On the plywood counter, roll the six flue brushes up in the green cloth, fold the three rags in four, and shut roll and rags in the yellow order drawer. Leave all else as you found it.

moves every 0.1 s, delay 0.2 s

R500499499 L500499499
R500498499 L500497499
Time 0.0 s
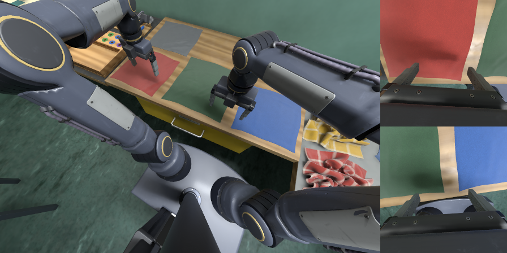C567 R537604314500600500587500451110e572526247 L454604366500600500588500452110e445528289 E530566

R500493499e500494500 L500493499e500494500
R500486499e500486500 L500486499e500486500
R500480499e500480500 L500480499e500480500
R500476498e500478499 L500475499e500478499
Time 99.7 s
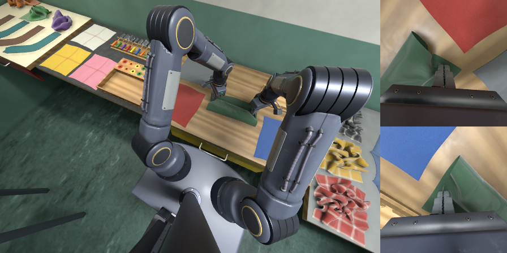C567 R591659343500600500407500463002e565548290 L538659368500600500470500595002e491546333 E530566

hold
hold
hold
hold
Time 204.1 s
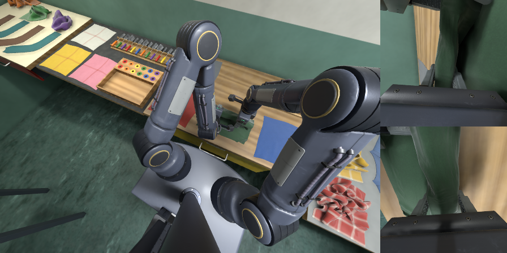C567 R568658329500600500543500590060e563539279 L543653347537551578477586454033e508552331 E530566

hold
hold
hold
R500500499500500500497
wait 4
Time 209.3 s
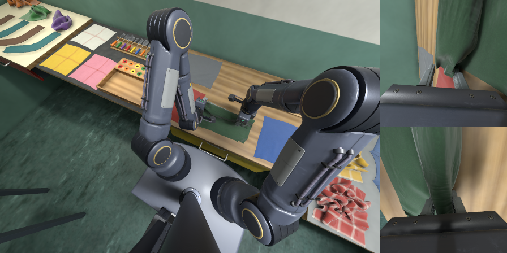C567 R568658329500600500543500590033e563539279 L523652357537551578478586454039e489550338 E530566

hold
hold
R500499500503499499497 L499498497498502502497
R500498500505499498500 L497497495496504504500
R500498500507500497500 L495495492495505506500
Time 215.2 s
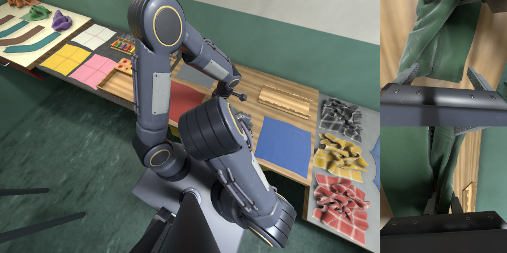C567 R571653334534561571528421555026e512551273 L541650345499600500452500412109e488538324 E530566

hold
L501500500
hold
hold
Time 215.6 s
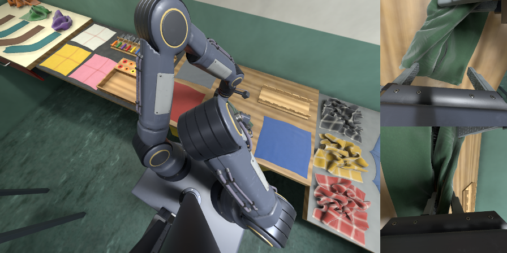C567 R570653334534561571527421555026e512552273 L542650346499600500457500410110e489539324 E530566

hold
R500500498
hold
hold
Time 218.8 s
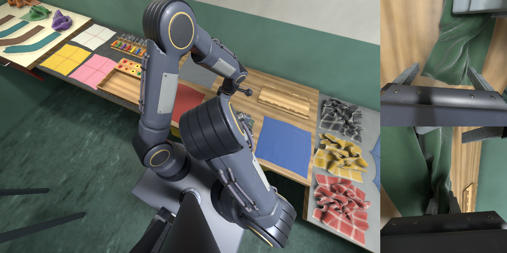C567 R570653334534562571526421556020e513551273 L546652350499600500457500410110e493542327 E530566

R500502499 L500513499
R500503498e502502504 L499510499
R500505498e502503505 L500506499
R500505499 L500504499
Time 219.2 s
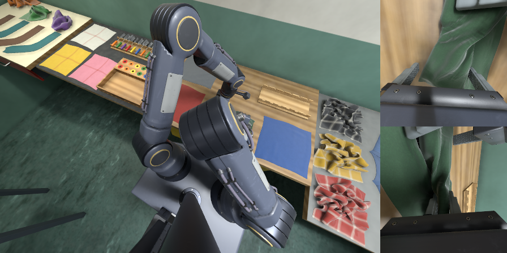C567 R570654334534562571527421556020e513552273 L546658350499600500457500410110e496544329 E530566

R499505500
R499505499
R499505498
R499504497 L500502499
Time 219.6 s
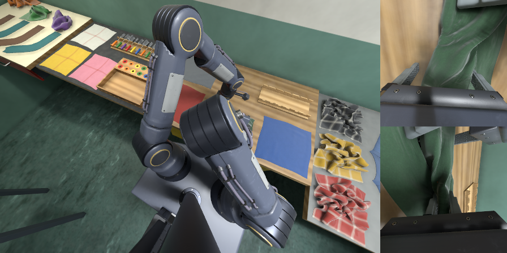C567 R570655334534561572527421555020e513553275 L546659351499600500457500410110e496545330 E530566

R498504496
R497503495
R497503495
R498502495
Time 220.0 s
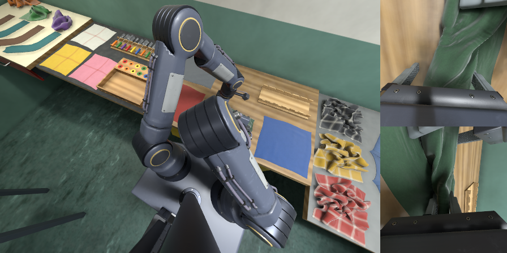C567 R570655333534561572527421555020e512553274 L546659351499600500457499410110e496545330 E530566

hold
hold
hold
hold
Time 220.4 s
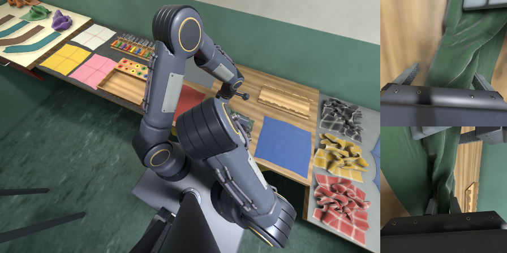C567 R569655332534561572527421555020e511553273 L546659351499600500457499410110e496545330 E530566

hold
hold
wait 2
R501498500499499500540
R502495503498499500540
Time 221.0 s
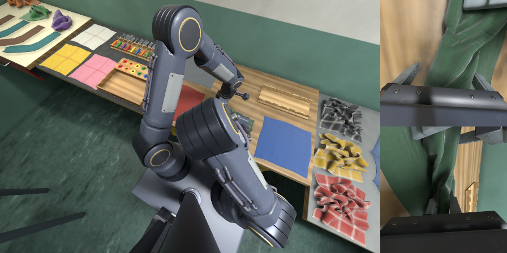C567 R569655332534561572527421555020e511553273 L546659351499600500457499410110e496545330 E530566

R503492506496500502540
R504491508493500503540
R505493509489500505540
R505496510487500506540
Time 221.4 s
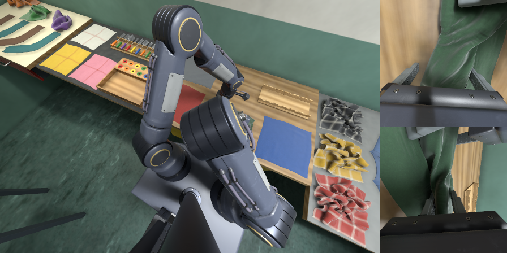C567 R570653334533564569528423558046e517547272 L546659351499600500457499410110e496545330 E530566

R506499511485500507538
R506502510485500508500
R505507507484500508500
R504509505484500507500
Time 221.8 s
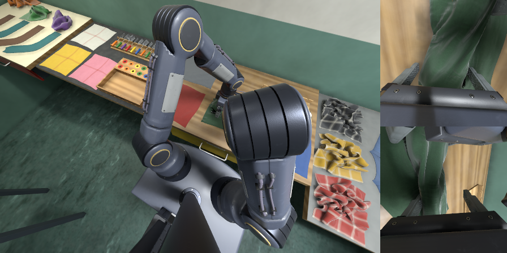C567 R573650339527578556534437570102e537537271 L546659351499600500457500410110e496545330 E530566

R503509504485500507500
R503509503486500507500
R502509502487500507500
R501508502487500507500
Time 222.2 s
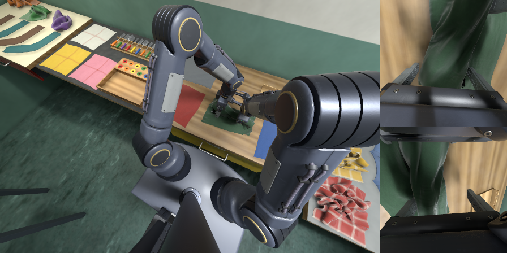C567 R574653341518591537539459582105e554536275 L546659351499600500457499410110e496545330 E530566

R500508501487500507500
R500508501488500506500
R500507500489500506500
R500507500490500505500
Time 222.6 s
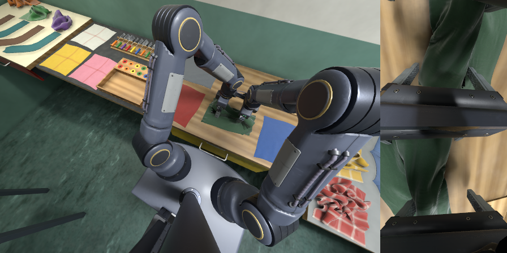C567 R574656342508598518543480588105e563540281 L546659350499600500457499410110e496545329 E530566

R500506500492500504500
R500504500494500503500
R500503500496500502500
R500502500498500501500
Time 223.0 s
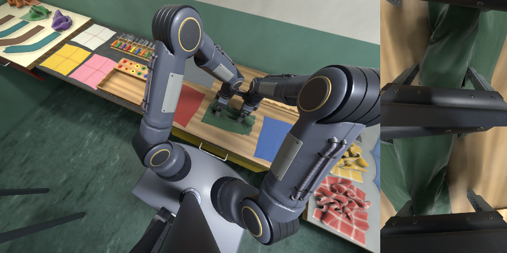C567 R574658342502600503543496590105e567545286 L546659350499600500457499410110e496545329 E530566

R500501499499500501500
hold
hold
hold
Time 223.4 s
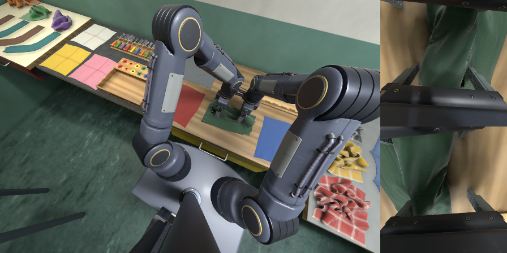C567 R575659342499600499543501590105e568546287 L546659350499600500457499410110e496545329 E530566

R500492499
R499483498
R499474497
R498470495
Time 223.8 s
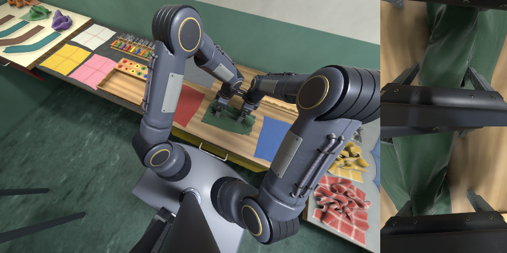C567 R574657342499600500543501590105e568544285 L546659350499600500457499410110e496545329 E530566

R496472490501504499500
R493476483502508499500e490483477
R491486479503513499500
R490494476504515500500
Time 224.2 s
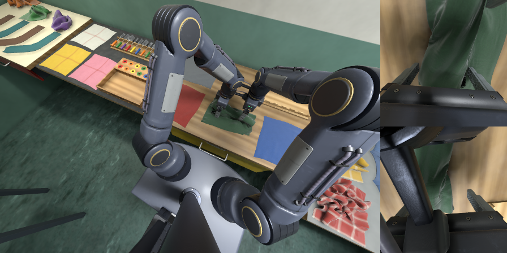C567 R573646339500600501547499589105e567537276 L546659350499600500457499410110e495545329 E530566

R489499474504516500500
R489500473504517499500
R489501475504517499500
R489501476504516499500
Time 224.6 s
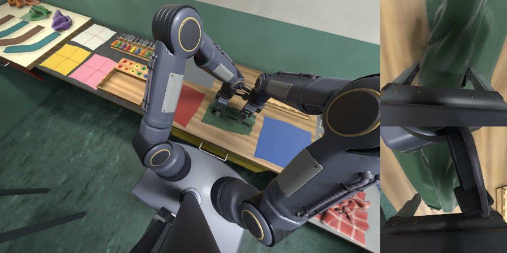C567 R569643329502600507565494576105e562532266 L546659350499600500457499410110e496545330 E530566

R487502479504516499500
R487503484504516500500
R488504490505516501500
R490503494506516501500
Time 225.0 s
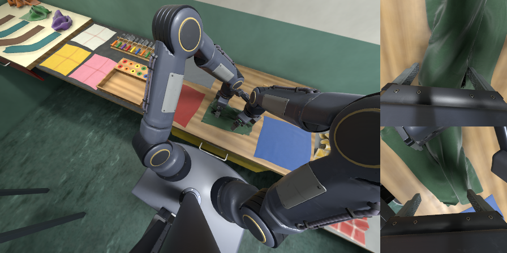C567 R564644320505599512581489558105e557529259 L546659351499600500457499410110e496545330 E530566

R491503497506516501500
R491503499506516502500
R491503500506516502500
R491503500506516502500
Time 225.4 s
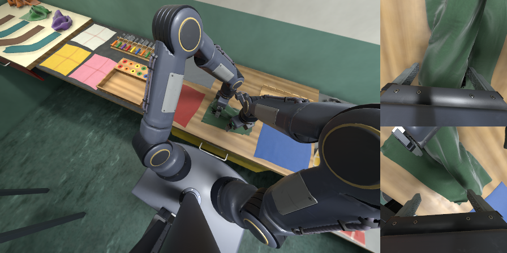C567 R560646318507598519592487536105e551528257 L546659351499600500457499410110e496545330 E530566

R491503501506515502500
R490504502506515502500
R490504503507516502500 L500501499
R490504503507516501500 L500499499
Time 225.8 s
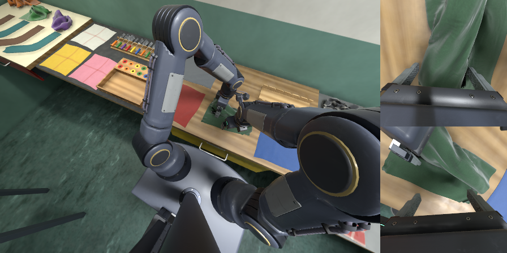C567 R557647319509596526598488513105e543529256 L546659351499600500457499410110e496545330 E530566

R491503503506516501500 L502499498
R491503503506515502500 L504499497
R491503503507515502500 L506499496
R490505503507515502500 L508499496
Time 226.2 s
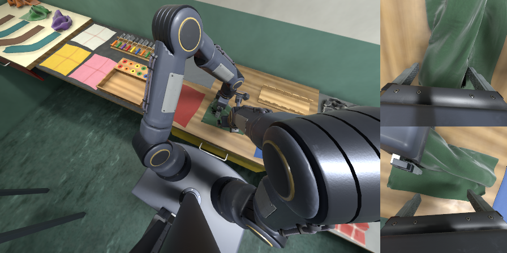C567 R553649320514594532599490488105e533532256 L547659350499600500457500410110e496545329 E530566

R484507507507515503500 L508499496
R480510511507514503500 L509499496
R482512511506511502500 L508499496
R487512508505508502500 L506500497
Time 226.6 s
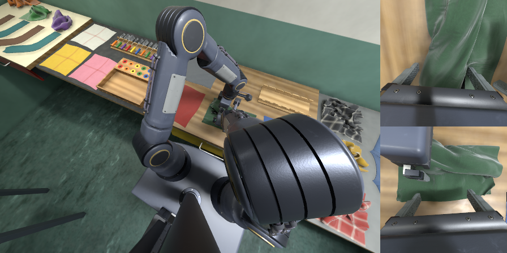C567 R547652323518591537594496466105e521537256 L550659349499600500457500410110e498545329 E530566

R494513504 L504500498
R498513502
R500509500
R500503498500500500500
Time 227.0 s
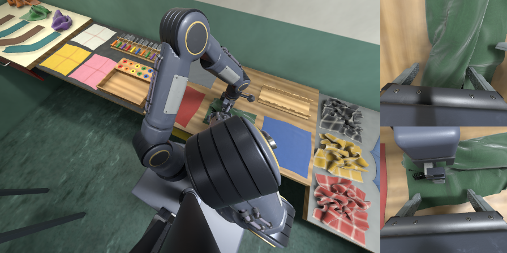C567 R543657326520589540590500457105e516542260 L552659348499600500457500410110e500546328 E530566

R500503498 L500500499
hold
hold
hold
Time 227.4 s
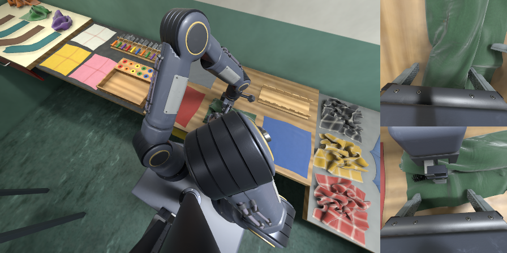C567 R543658327520589541590500457105e515542260 L552659348499600500457500410110e500546329 E530566

hold
hold
hold
hold
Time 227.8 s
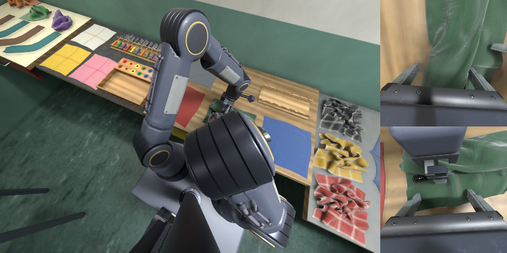C567 R543658327520589541590500457105e515542260 L552659348499600500457500410110e500546329 E530566

L500498499500500499497
L500497499
L498498500
L497499501
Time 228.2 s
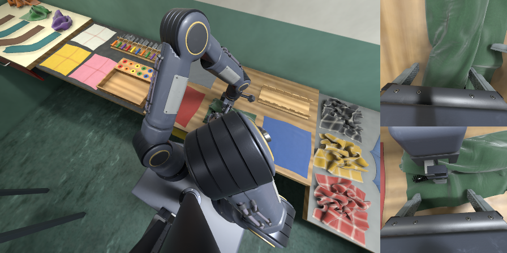C567 R543658327520589541590500457105e515542260 L552659348500600500457500410110e499545329 E530566

L496499502500500500497
L497499501
L498499501500500500497
L500499501
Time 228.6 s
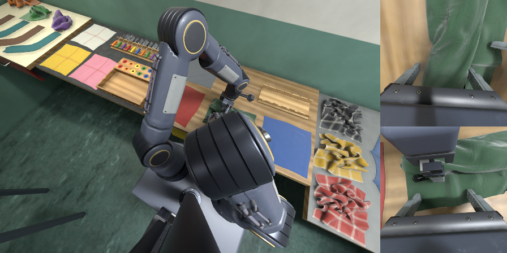C567 R543658327520589541590500457105e515542260 L551658349500600500457500410104e498545329 E530566

L501499502500500500497
hold
L501500501501500500497
L501500501
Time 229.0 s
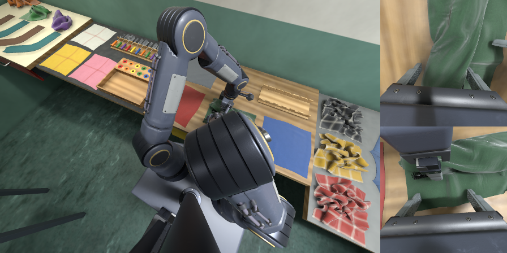C567 R543658327520589541590500457105e515542260 L551658350500600500457500410098e498545329 E530566

L502499502500500500497
L502499502
L501500501500500500497
L500500501
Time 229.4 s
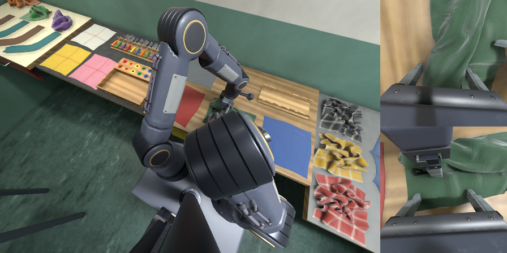C567 R543658327520589541590500457105e515542260 L552658351500600500457500410092e499546330 E530566

L501499502500500500497
L501499502
L501500501500500500497
L501500501
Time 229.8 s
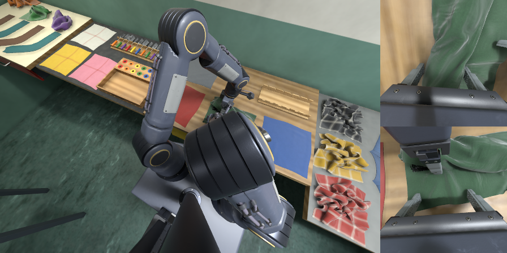C567 R543658327520589541590500457105e515542260 L552658351500600500457500410086e499546330 E530566

L501499502500500500497
L501499502
L501499501500500500497
L501499501
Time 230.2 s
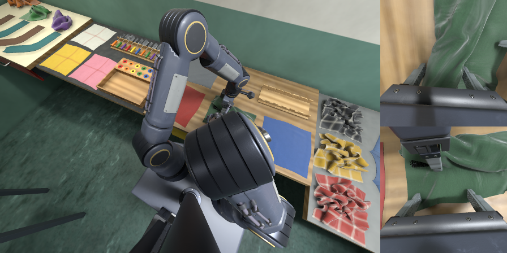C567 R543658327520589541590500457105e515542260 L553658352500600500457500410080e499547331 E530566

L501499502501500500497
L501500502
L501500502500500500497
L501499502
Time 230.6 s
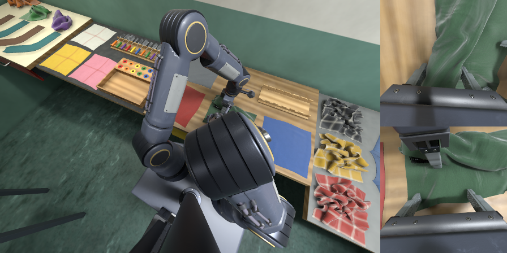C567 R543658327520589541590500457105e515542260 L553658353500600501457500410075e499547331 E530566

L501499501500500500497
L501500500
L501500501500500500497
L501499502
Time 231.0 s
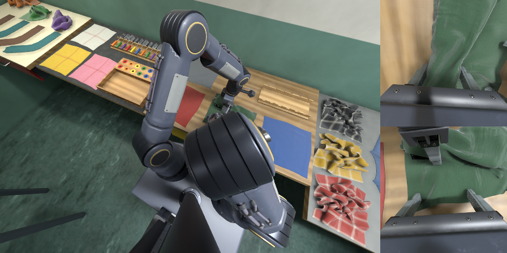C567 R543658327520589541590500457105e516542260 L553658354500600500457500410069e500548331 E530566

L501499501500500500497
hold
L500499499500500500497
hold
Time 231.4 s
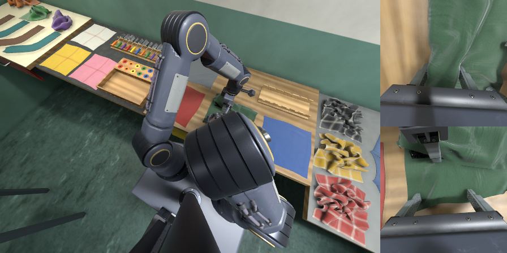C567 R543658327520589541590500457105e515542260 L554658355500600500457500410063e500548332 E530566

L500500499501500500497
hold
L500499499500500500497
hold
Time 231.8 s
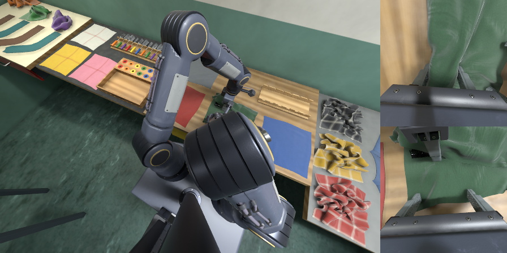C567 R543658327520589541590500457105e515542260 L554658355500600501456501410057e500548331 E530566

L500499499500500500497
L500500499
L500500499500500500497
hold
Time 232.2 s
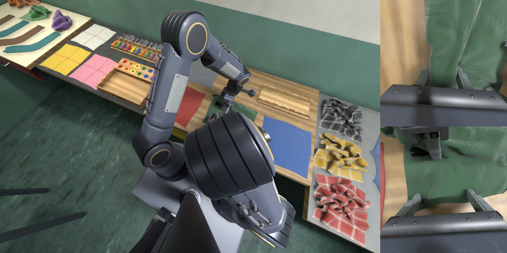C567 R543658327520589541590500457105e516542260 L554658355500600500456500410052e500548331 E530566

L500500500500500500497
hold
hold
hold
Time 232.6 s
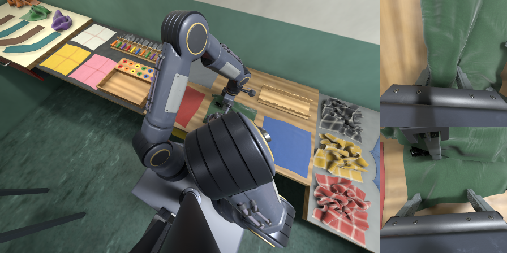C567 R543658327520589541590500457105e515542260 L554658355500600500456500410050e500548332 E530566

hold
hold
hold
hold
hold
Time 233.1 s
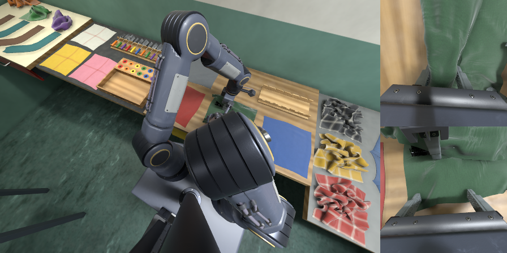C567 R543658327520589541590500457105e515542260 L554658355500600501456501410050e500548331 E530566

hold
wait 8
R500495497e505495497
R500487496499499500500 L500502498
R504482494498496500500 L500502498
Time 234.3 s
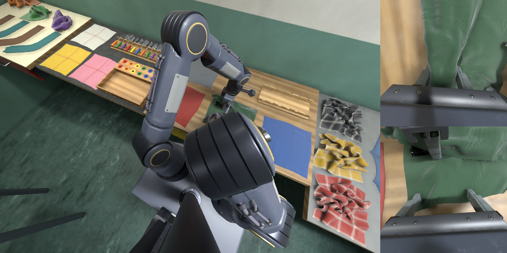C567 R543657326520589541590500457105e516541259 L554658355500600500456500410050e500548331 E530566

R510482491496493499500 L499502498
R517485489494489498500 L500501499500500500497
R520488488492486497500
R520490490491485497500
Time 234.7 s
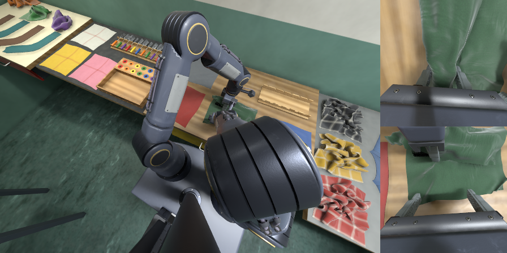C567 R546651324517591538594496466105e525535255 L554659355500600500456500410047e500548332 E530566

R518491492492485497500
R515492494493484497500
R512493495494484498500
R510493496494484498500
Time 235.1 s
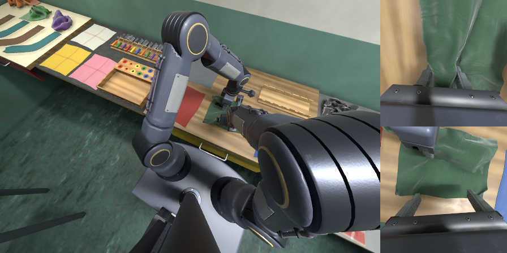C567 R554647320513594531599490489105e538530254 L554659355500600500456500410047e500548332 E530566

R511493497494483498500 L500501500501499500497
R511493498494483498500
R511494498494484498500 L500501500501500500497
R510494498493484498500
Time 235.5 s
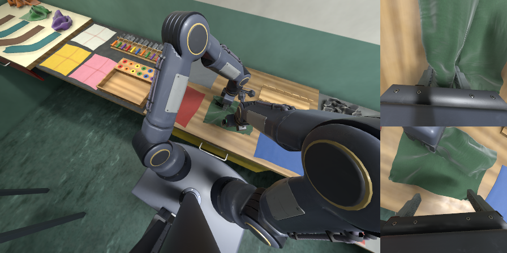C567 R559644319509596525598487514105e549528254 L554659355500600500457500410043e500548332 E530566

R510494499493484498500 L500501500500500500497
R510494500494483498500
R510495502494483499500 L499501499501500500497
R510495504494484499500 L499501499
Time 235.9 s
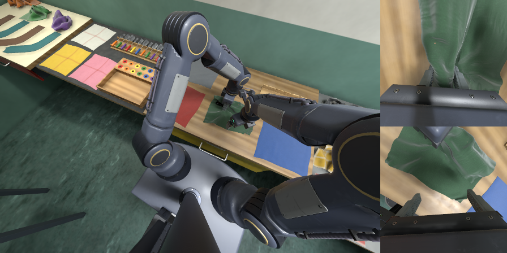C567 R563642319507598517591487539105e557527255 L554659355500600500457499410039e500548332 E530566

R511495507495484499500
R512495512495483500500e511504512
R513496516495483500500
R512497520496482500500
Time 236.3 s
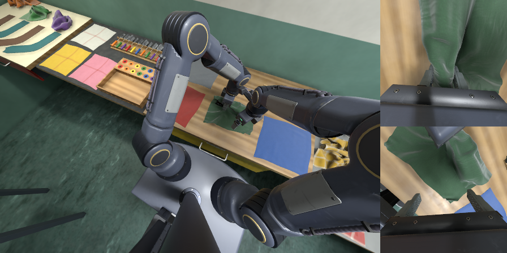C567 R568640323504599511579490560105e563528258 L554659355500600501457500410038e500548331 E530566

R511498523496483501500
R511498524496483501500
R510498523496484501500 L500501500500500500500
R508498520497486501500
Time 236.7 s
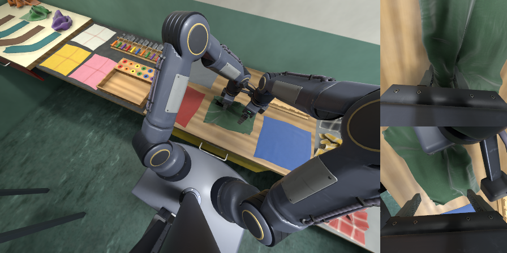C567 R573639332501600505561495579105e568532267 L554659355500600501457500410038e500548331 E530566

R507499517497488500500
R506499513498491500500 L499501499500500500497
R504499509499493500500
R502499504
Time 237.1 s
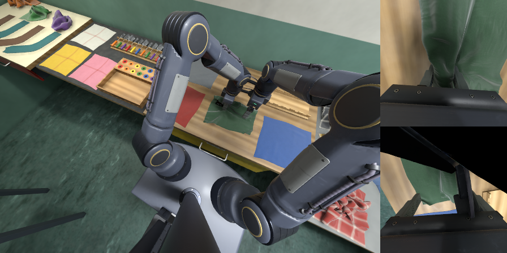C567 R576638340500600500546500589105e570537274 L554659355500600500457500410038e500548331 E530566

R500499501
R500499500500500500500
hold
hold
